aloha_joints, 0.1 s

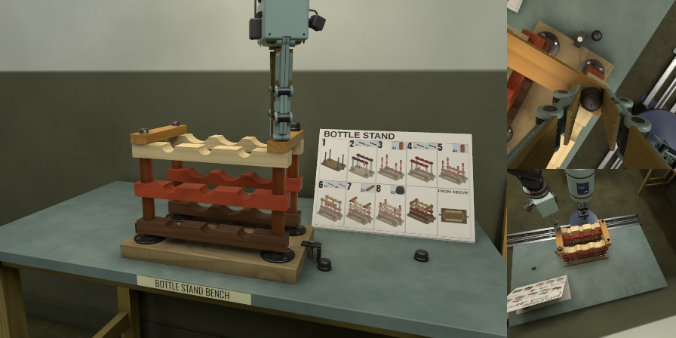R joints 23 34 112 0 34 45, 676 -270 319, 0 -1 -100, -92 -39 0, 31. Torso joints 238. Base. Camera -90 -447 412, 93 28 -23, 29 -96 0
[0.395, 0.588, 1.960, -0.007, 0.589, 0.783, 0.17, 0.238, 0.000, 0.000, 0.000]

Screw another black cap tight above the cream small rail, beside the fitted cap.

[0.399, 0.589, 1.954, 0.009, 0.602, 1.115, 0.12, 0.238, 0.000, 0.000, 0.000]
